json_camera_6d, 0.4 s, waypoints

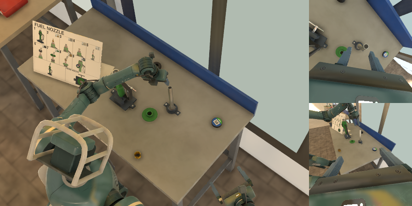R 274 286 1555, -33 -56 76, 87 -50 0, 110. L 32 -98 1931, 32 30 90, 92 10 -37, 52. Base. Camera 1826, -8 -51 -86
{"right": {"position": [0.274, 0.286, 1.555], "rotation": [-0.377, -0.658, -0.652, 0.867, -0.498, 0.001], "gripper": 0.110}, "left": {"position": [0.032, -0.098, 1.931], "rotation": [0.200, -0.949, 0.245, 0.924, 0.100, -0.368], "gripper": 0.052}, "base": [0.000, 0.000, 0.000]}

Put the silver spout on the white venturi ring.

{"right": {"position": [0.274, 0.286, 1.555], "rotation": [-0.377, -0.657, -0.653, 0.867, -0.498, 0.001], "gripper": 0.110}, "left": {"position": [0.070, -0.075, 1.958], "rotation": [0.036, -0.994, 0.108, 0.978, 0.013, -0.209], "gripper": 0.052}, "base": [0.000, 0.000, 0.000]}
